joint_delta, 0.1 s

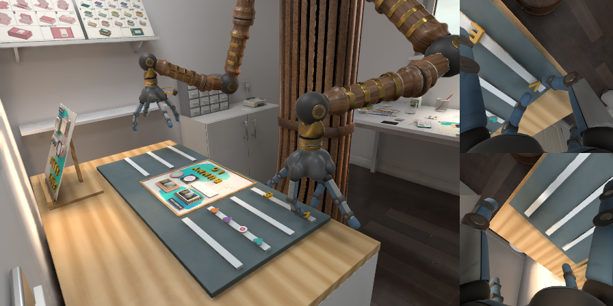R joints 80 13 -65 110 12 -115 -11, 522 -429 156, 0 -1 -100, 100 0 0, 195, tips 0 -110 179, 146 0 158, 0 109 178, -146 0 158. L joints 96 51 -118 107 44 -81 26, 462 427 55, 0 0 -100, -100 0 0, 38, tips 0 29 179, 146 0 158, 0 -28 179, -144 0 160. Torso joints 614. Base. Camera 1046 874 505, -55 -75 -36, -79 60 -6

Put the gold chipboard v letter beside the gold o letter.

Rt500500500i499500500r500500500 L500499499497499502499499t500500500i499500500m500500500r497500497 B500500500
